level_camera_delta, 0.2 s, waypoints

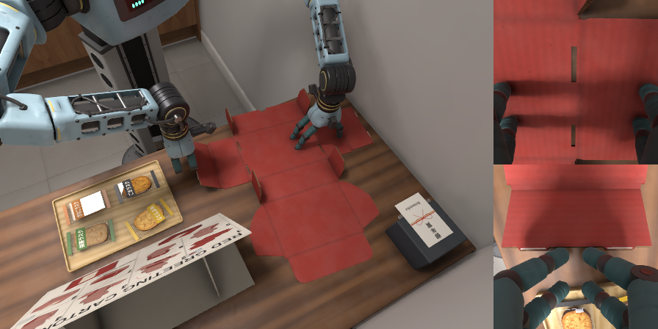R -140 710 416, 0 100 0, 33 0 -94, 11, tips 18 -13 131, 19 14 131, -19 13 131, -19 -14 131. L 227 759 541, 0 100 -1, 94 0 33, 112, tips 19 66 131, 19 -67 131, -19 -67 131, -19 66 131. Base. Camera 774, 3 87 50, 100 -3 0

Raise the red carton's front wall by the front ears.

R485518494500500501502t501499501i500501502m500500501r500500500 L499510500501500501490t500495502i500503502m500502500r500495502 B500500500
